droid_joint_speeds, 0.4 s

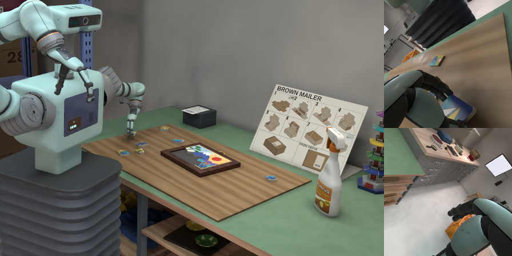R joints 28 134 3 96 154 -89 42, 361 -392 536, 0 0 -100, 100 0 0, 81, tips 13 -10 103, 18 89 104, 3 90 105. L joints -54 50 49 56 151 -133 -95, -124 639 46, 0 0 -100, -41 91 0, 43, tips 13 -11 105, 18 -66 105, 3 -67 105. Torso joints 316. Base. Camera 1137 -1366 874, -40 86 -32, 90 44 5

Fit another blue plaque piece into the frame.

[0.00, 0.00, 0.00, 0.00, 0.00, 0.00, 0.00, 0.00, 0.000, 0.000, 0.000, 0.000, 0.000, 0.000, 0.000, 0.000, 0.000, -0.01, 0.11, -0.12, 0.52, 0.00, -0.09, -0.01, 0.65, 0.000, 0.000, 0.000, 0.000, 0.000, 0.000, 0.000, 0.000, 0.000, 0.000, 0.000, 0.000, 0.000]
